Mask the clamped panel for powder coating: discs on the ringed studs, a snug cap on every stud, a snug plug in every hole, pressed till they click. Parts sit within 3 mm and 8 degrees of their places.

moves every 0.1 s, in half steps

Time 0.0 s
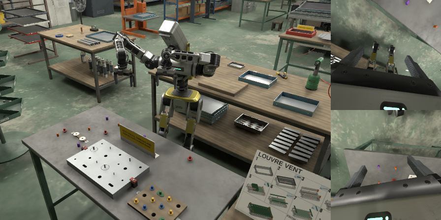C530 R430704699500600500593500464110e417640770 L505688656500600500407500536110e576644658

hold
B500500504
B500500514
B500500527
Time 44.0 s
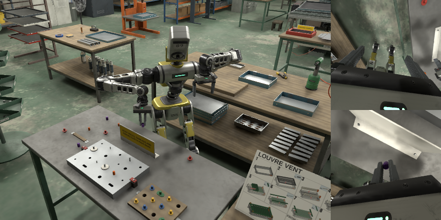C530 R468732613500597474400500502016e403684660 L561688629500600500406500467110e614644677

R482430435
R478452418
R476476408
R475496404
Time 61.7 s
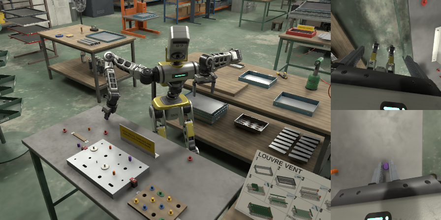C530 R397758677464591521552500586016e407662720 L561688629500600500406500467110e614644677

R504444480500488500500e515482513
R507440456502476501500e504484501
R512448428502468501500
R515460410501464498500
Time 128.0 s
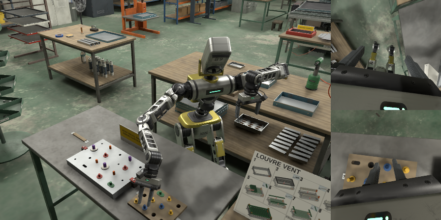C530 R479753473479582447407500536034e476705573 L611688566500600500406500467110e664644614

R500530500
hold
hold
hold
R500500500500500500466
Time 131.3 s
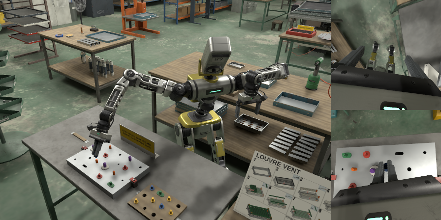C530 R406737546472582449413501549010e450661633 L611688566500600500406500467110e664644614

R439530561502504501500
R452536546
R468542531500502500500
R484536515
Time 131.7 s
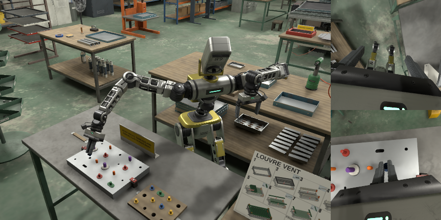C530 R395745557471582450414500551010e449668637 L611688566500600500406500467110e664644614

R495518506
hold
R501500498
hold
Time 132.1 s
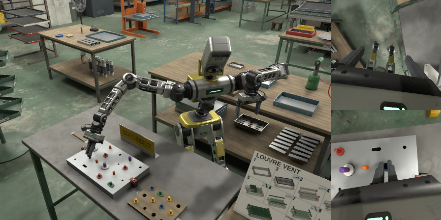C530 R395747558470582451414500551010e449669636 L611688566500600500406500467110e664644614

R501506498
R500516500
R498524499
R498530499
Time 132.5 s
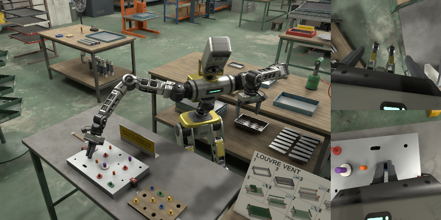C530 R395751557470582450414500551010e449670635 L611688566500600500406500467110e664644614

R500532500
R500544500
R500550500
R500548500
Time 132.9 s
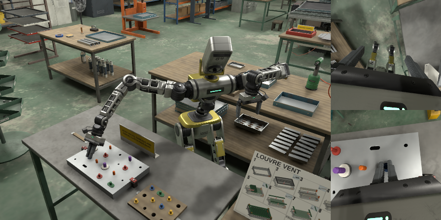C530 R395752557468579448415500552010e448672635 L613688567499600500406499467110e664644614

hold
hold
R500524500
R500504500510500495514
R501500498
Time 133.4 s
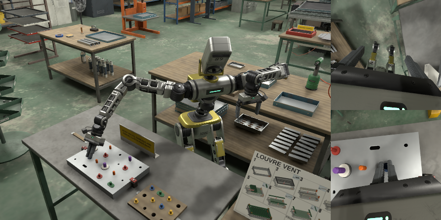C530 R395752557470581450414500552012e448670635 L611688566500600500406500466110e664644614

R500500500
hold
R500496500
R500478500e502496513
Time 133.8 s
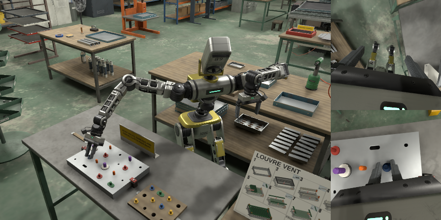C530 R395751557470582451415500552024e448670634 L611688566500600500406500467110e664644614

R504458498500498500510
R524452481500494500500
R547456464500490500500
R568468445500486500500
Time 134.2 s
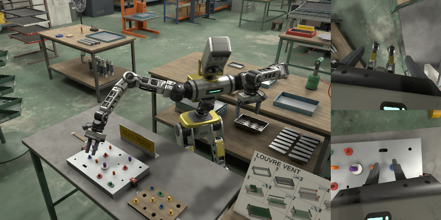C530 R398743555472582450413500549034e450666636 L611688566500600500406500467110e664644614

R580480435500484500500
R587488430500484500500
R587492430498484499500e500494466
R587494430498484499500e499502465
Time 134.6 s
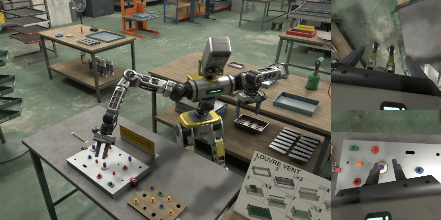C530 R418739539478582447407500538034e450661629 L611688566500600500406500467110e664644614

R587496430500484500500e499506462
R589500431500484500500
R589500431500482500500
R589500431500482500500
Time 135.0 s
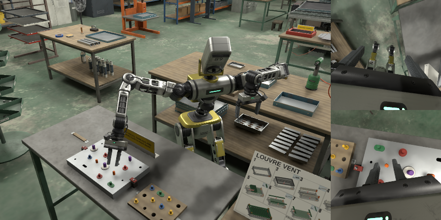C530 R437738524485582445403500526034e450664620 L611688566500600500406500467110e664644614

R587502430498484499500
R587504430500484500500
R586504431500484500500
R587506433500484500500
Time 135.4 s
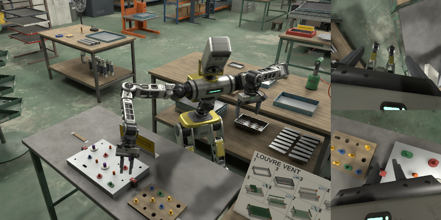C530 R456739508492582444401500514034e450674608 L611688566500600500406500467110e664644614

R589508431500484500500
R587508430498484499500
R587510430497484500500
R586514431499484502500
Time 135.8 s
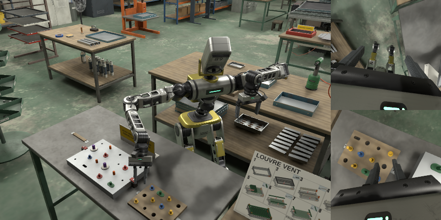C530 R476741493499582443400500501034e455689594 L611688566500600500406500467110e664644614

R586518431500484500500
R583522434500484500500
R577528442500484500500e557534441
R560536454497488500500e546526455
